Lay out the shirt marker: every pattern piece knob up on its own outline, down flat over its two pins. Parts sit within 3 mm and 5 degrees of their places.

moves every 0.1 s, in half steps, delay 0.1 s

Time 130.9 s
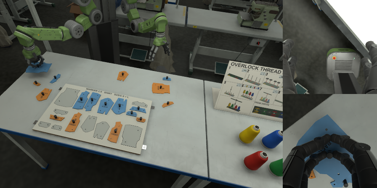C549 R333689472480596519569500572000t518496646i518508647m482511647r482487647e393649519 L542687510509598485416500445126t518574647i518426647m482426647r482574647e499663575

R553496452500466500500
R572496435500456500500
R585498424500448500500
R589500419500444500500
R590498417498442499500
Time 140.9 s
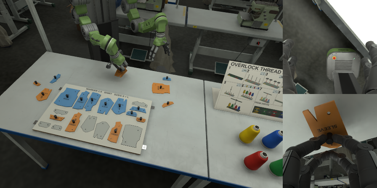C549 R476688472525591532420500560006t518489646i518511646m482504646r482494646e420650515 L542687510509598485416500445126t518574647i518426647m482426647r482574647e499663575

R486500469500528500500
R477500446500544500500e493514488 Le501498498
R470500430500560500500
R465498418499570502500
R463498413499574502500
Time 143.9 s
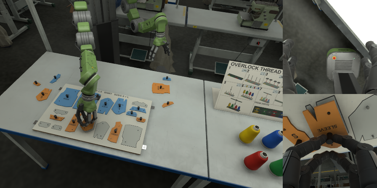C549 R437695366482592466588500453006t518489646i518511646m482504646r482494646e427635462 L542687509509598485416500445126t518574647i518426647m482426647r482574647e499663575

R503500504501500503500
R503502504
R501502503
R500506504
R498506504
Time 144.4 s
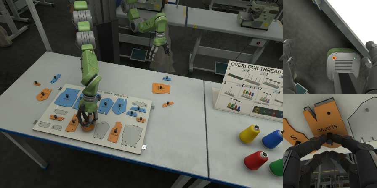C549 R438697367481592467588501453006t518489646i518511646m482504646r482494646e428634462 L542687510509598485416500445126t518574647i518426647m482426647r482574647e499663575

R498506504
R500506504t500509496i500487495m500485493r500515493
R500504504t500503499i500496499m500495498r500505498
Rt500499500i500501500m500501500r500499500
Rt500499500i500501500m500501500r500499500
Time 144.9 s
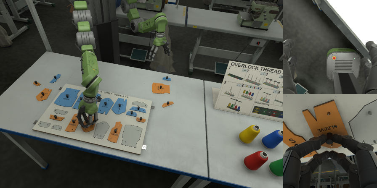C549 R438699366481592467588501453007t518488646i518511646m482505647r482493646e428634462 L542687510509598485416500445126t518574647i518426647m482426647r482574647e499663575

Rt500498500i500502500m500502500r500498500
Rt500498500i500502500r500498500
Rt500494500i500506500m500507500r500493500
Rt500493500i500508500m500513500r500490500
Rt500495500r500491500
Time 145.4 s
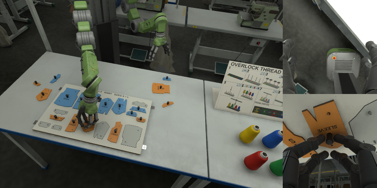C549 R438699366481592467588501453020t518482646i518517646m482512647r482486647e428634462 L542687509509598485416500445126t518574647i518426647m482426647r482574647e499663575

Rt500498500r500494500
Rr500497500
Ri500499501
hold
Ri500499500
Ri500499500
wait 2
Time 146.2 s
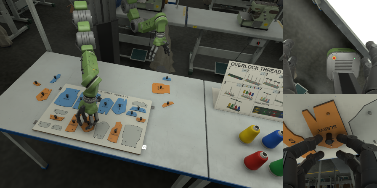C549 R438699366481592467588501453024t518480646i518520647m482520647r482480647e428634462 L542687510509598485416500445126t518574647i518426647m482426647r482574647e499663575

hold
R499496506
hold
hold
hold
R500484504
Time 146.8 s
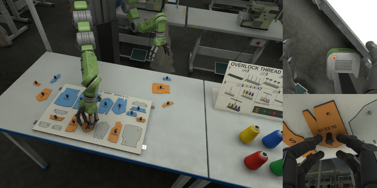C549 R438699367481592467588501453024t518480646i518520647m482520647r482480647e428634462 L542687510509598485416500445126t518574647i518426647m482426647r482574647e499663575

R497470505500498500500
R491458509500492500500
R480454519500484500500
R460464536500466500500
R440480553502448501500
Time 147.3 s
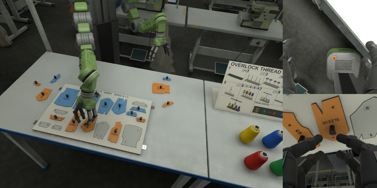C549 R436691368484592465591501459024t518480646i518520647m482520647r482480647e426638465 L542687509509598485416500445126t518574647i518426647m482426647r482574647e499663575

R423492565504434500500
R415498569504424500500
R411500572504420500500
R412500570504420502500
R412500570504420502500
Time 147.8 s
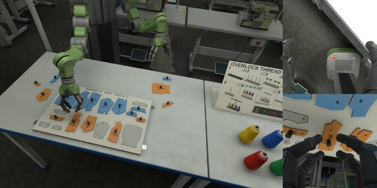C549 R416688385506593464598501520024t518480646i518520647m482520647r482480647e409654481 L541687510509598485416500445126t518574647i518426647m482426647r482574647e499663575

R412500570504420502500
R412500570504422502500
R412500570504420502500
R412500570504420502500e455460509 Le501502498
R414500571503420504500
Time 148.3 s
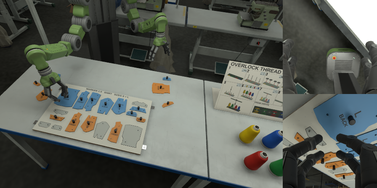C549 R393688404527594479558501581024t518480646i518520647m482520647r482480647e394654488 L542687510509598485416500445126t518574647i518426647m482426647r482574647e499663575

R414500571503420504500
R415502572503420504500
R416500570502420505500
R415500572502420505500
R413498573500420504500
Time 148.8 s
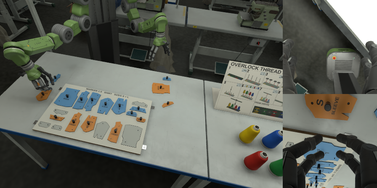C549 R367689425530595505480501598024t518480646i518520647m482520647r482480647e382636491 L542687509509598485416500445126t518574647i518426647m482426647r482574647e499663575

R415498572500420504500e477466506
R418502571500422504500e480488508
R423508567500426504500e485496513 Le500502500
R438518554501440503500e489504513
R458524540501458503500
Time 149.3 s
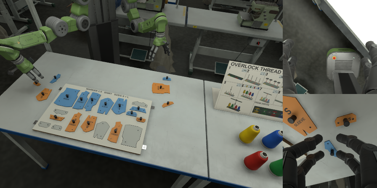C549 R347690442519596520425501566024t518480646i518520647m482520647r482480647e378632494 L542687510509598485416500445126t518574647i518426647m482426647r482574647e499663575

R477524524501476503500
R490518511
R497510505500498500500
hold
R501498503
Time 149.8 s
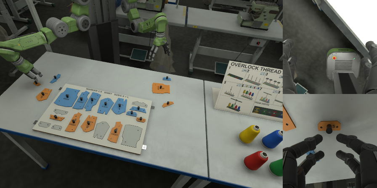C549 R340695447514596524412500548024t518480646i518520647m482520647r482480647e377635495 L542687509509598485416500445126t518574647i518426647m482426647r482574647e499663575

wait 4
R502498501
hold
hold
hold
R499512502
R499524502
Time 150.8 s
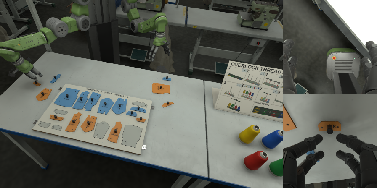C549 R340695447514596524413500549024t518480646i518520647m482520647r482480647e377635495 L542687509509598485416500445126t518574647i518426647m482426647r482574647e499663575

R500526500
R499522502t500502501i500497500m500497500r500503500
R501516503t500504501i500495500m500494500r500505500
R501510503t500504500i500495500
Rt500506500i500495500m500494500r500505500
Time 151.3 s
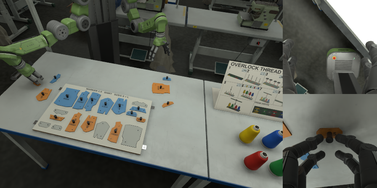C549 R340702447514596524413500549019t518482647i518517647m482517647r482483647e377639495 L542687509509598485416500445126t518574647i518426647m482426647r482574647e499663575

Rt500506500i500495500m500494500r500505500
Rt500505500i500495500m500494500r500505500
Rt500506500i500494500m500494500r500505500
Rt500500499i500499500m500494500r500505500
Rt500500499i500500499m500495499r500505500
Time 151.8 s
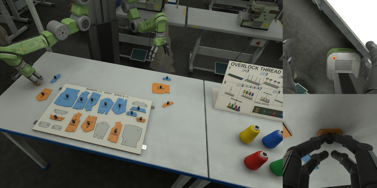C549 R340702447514596524413500549009t518488648i518513648m482508647r482490647e377639495 L542687510509598485416500445126t518574647i518426647m482426647r482574647e499663575

Rr500505500
Rt500509497i500490496m500493496r500507496
R501496503t500514495i500482493m500486492r500513492
R501480503t500516493i500477490m500480489r500518489
R501464503
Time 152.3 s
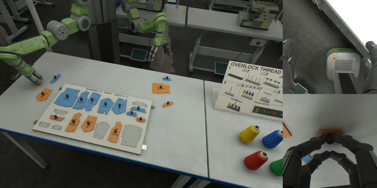C549 R340701447514596524413500549007t518490646i518512647m482505646r482494645e377638495 L542687509509598485416500445126t518574647i518426647m482426647r482574647e499663575

R496448500500506500500r500517491
R493442496500514500500t500511496i500483493m500488494r500511495
R491454496500518500500t500507498i500488496m500493497r500507498
R491474496500518500500
R495488497r500507497
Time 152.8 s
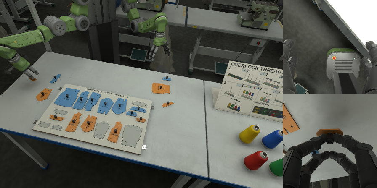C549 R339690446516596522418500557007t518489647i518512647m482505646r482493646e375631494 L542687510509598485416500445126t518574647i518426647m482426647r482574647e499663575

hold
hold
hold
B501501504
B504503515
B508506531
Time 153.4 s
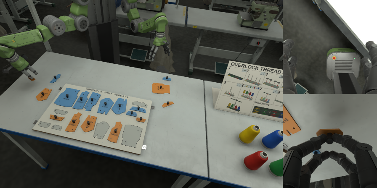C549 R340689444516596522419500559007t518489647i518512647m482505646r482493646e377631492 L542687510510598485417500444126t518574647i518426647m482426647r482574647e500663576

B512508545
B515510557
B517512565
B518513569
B518513568
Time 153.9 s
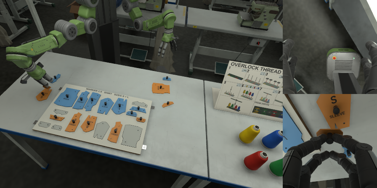C549 R373689427512596524410500544007t518489647i518512647m482505646r482493646e399631481 L561687527512598487428500431126t518574647i518426647m482426647r482574647e507663584

B517511563
B514510556
B511508544
B508505530
B504502514
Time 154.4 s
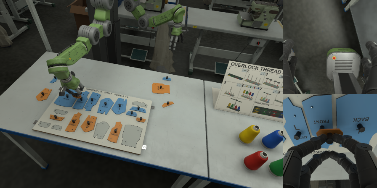C549 R419689413506596527403500522007t518489647i518512647m482505646r482493646e432631472 L579687553514598490445500416126t518574647i518426647m482426647r482574647e514663596

hold
hold
hold
hold
hold
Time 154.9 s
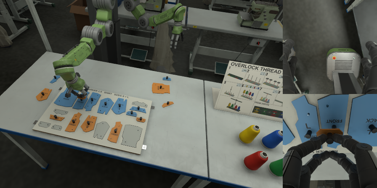C549 R423689412506596527402500520007t518489647i518512647m482505646r482493646e436631471 L580687556515598491447500415126t518574647i518426647m482426647r482574647e514663598

hold
hold
hold
R496498500500504500500
R496498496500512500500
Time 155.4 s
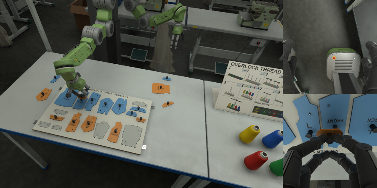C549 R423689412506596527402500520007t518489647i518512647m482505646r482493646e436631471 L581687556515598491447500415126t518574647i518426647m482426647r482574647e514663598

R491498487500528500500
R486498478500546500500
R481498466498564499500t500509496m500491496r500508496
R476498459498574499500t500511495i500486494m500489495r500510495e469512473
R474498458500580500500t500512495i500484493m500487494r500512494
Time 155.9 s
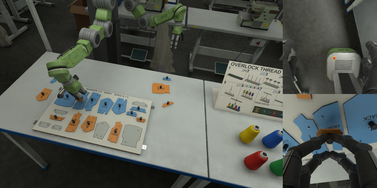C549 R420689405516596522418500558007t518489647i518512647m482505646r482493646e430633465 L581687556515598490447500415126t518574647i518426647m482426647r482574647e515664598

R474498458499582502500t500513494i500481492m500486493r500514493e471514481 Le501498498
R476498459497580501500t500514493i500479490m500484491r500516492
R477496457497580501500t500515493i500478489m500482490r500518491
R477496457498580499500
R476498459498582499500
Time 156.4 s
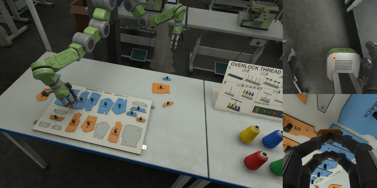C549 R414689392527596506481500598006t518490647i518512647m482504645r482493646e423638460 L581687556515598490447500415126t518574647i518426647m482426647r482574647e515663598

R476498459499582502500
R477498457499582502500
R478498458498582499500
R478498458498582499500
R478496458499580502500
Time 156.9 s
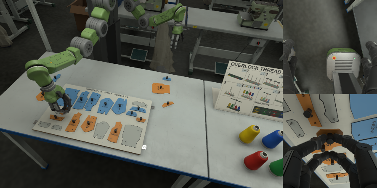C549 R407689379523596485555499584006t518490647i518512647m482504645r482493646e421643459 L581687556515598490447500415126t518574647i518426647m482426647r482574647e515663598

R478498458499580502500
R478498458500582500500
R479498456498582499500
R481500457497578501500
R481506462499574502500
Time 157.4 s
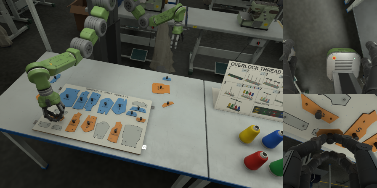C549 R401689366507596474597499523006t518490647i518512647m482504645r482493646e423640454 L581687556515598490447500415126t518574647i518426647m482426647r482574647e515663598

R486516471500560500500
R490526479500544500500
R494526490499524502500
R496520498499510502500
R499510502t500513494i500481491m500485493r500515493
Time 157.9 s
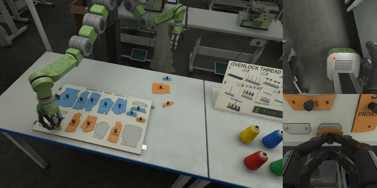C549 R398694359495596474598500482006t518490647i518512647m482504645r482493646e424635450 L581687556515598491447500415126t518574647i518426647m482426647r482574647e515663598

Rt500508496i500487494m500491496r500509496
Rt500507497i500488495m500493497r500507497
R500498504
hold
R500500504499500497500i500489496
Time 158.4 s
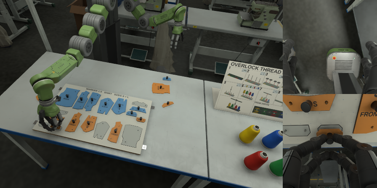C549 R398696359495596474598500480007t518489647i518512647m482505646r482493646e424635450 L581687556515598491447500415126t518574647i518426647m482426647r482574647e515663598

hold
R500502504499498497500
R500502504
R500504504
R500506504
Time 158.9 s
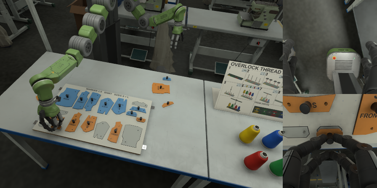C549 R398697359497596473598498481007t518489647i518512647m482505646r482493646e424635450 L581687556515598491447500415126t518574647i518426647m482426647r482574647e515663598

R500508504
R500508504t500506498i500491497m500494498r500506498
Rt500502499i500497499m500498499r500502499
R499500502t500499500i500501500m500501500r500499500
Rt500499500i500501500m500501500r500499500
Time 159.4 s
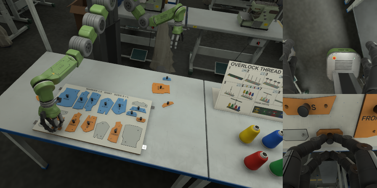C549 R398699359496596473598498481009t518488647i518513648m482505646r482492646e423635450 L581687556515598491447500415126t518574647i518426647m482426647r482574647e515663598

Rt500498500i500502500m500502500r500498500
Rt500497500i500503500m500502500r500498500
Rt500494500i500506500m500507500r500494500
Rt500489499i500510499m500512500r500490500
Rt500489500i500510499m500511500
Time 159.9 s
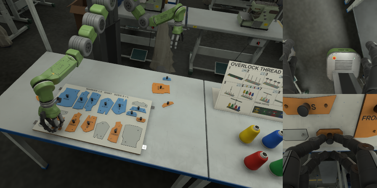C549 R398699359497596473598498481013t518486646i518515647m482510646r482488646e423635450 L581687556515598491447500415126t518574647i518426647m482426647r482574647e515663598

Rt500489501i500510500
R498500504t500490502i500508501m500504500
Rt500501501i500502501
Rt500505500i500497500
Ri500496500
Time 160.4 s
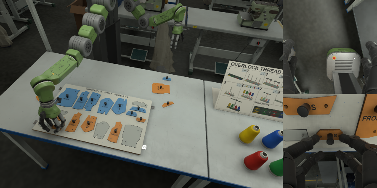C549 R398700359497596473598498481033t518476647i518524646m482519646r482481646e423635450 L581687556515598491447500415126t518574647i518426647m482426647r482574647e515663598

Ri500496500
R500496504t500504499i500496499m500495499r500505499
R500484504t500508497i500491497m500490497r500510497
R500472504i500491497m500489497r500510497
R496460513503498499500t500499500i500501501m500504501r500496501
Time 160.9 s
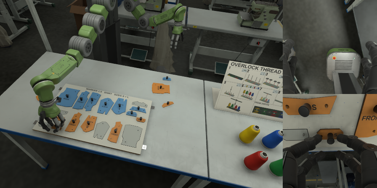C549 R398697359497596473598498481018t518483645i518517645m482514645r482486645e424635450 L581687556515598491447500415126t518574647i518426647m482426647r482574647e515663598

R490454529507496499500t500496502
R479464556514490498500
R469482585523484498500
R461496606530480497500
R457502619535478497500
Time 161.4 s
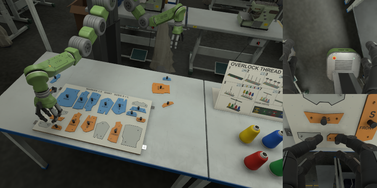C549 R393690374499599486600499490023t518480647i518519646m482519646r482481646e420639455 L581687556515598491447500415126t518574647i518426647m482426647r482574647e515663598

R457500624537476498500
R459496625538476501500
R459496625537476502500
R456496625538476503500
R456496625538476505500
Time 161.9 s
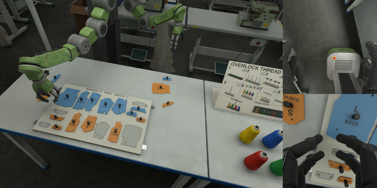C549 R381690407498599517599500512024t518480647i518520646m482520646r482481646e417639466 L581687556515598491447500415126t518574647i518426647m482426647r482574647e515663598

R458496626537476507500
R458496626538476510500
R458498626537476511500e515474550 Le500502500
R460502623537476511500e518496554
R463506616534476512500
